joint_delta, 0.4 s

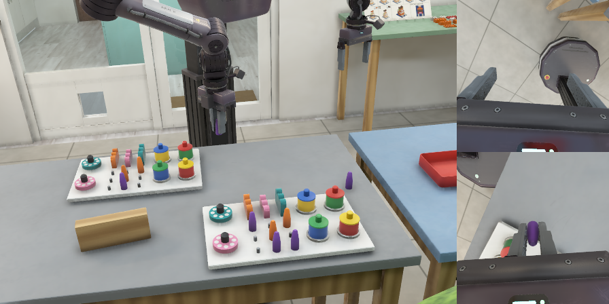R joints 84 60 -120 129 -63 -24 56, 288 -218 104, 0 0 -100, 99 15 0, 17. L joints -6 105 -22 134 -59 -8 130, 282 349 173, 0 0 -100, 0 -100 0, 110. Torso joints 815. Base. Camera 1337 -871 686, -74 48 -47, 57 82 -5

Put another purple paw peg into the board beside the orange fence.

R506759474517535497243483 L499499502499498500500500 B500500500
